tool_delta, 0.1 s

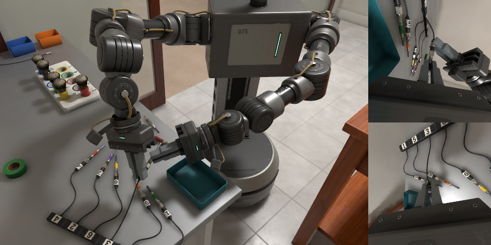R -110 554 429, 18 91 -38, -84 34 43, 10. L -75 553 483, -93 21 -29, -21 -98 -4, 7. Camera 645, 0 67 74, 100 0 0

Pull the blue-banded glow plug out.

R500500500500500500490 L500500500500500500494
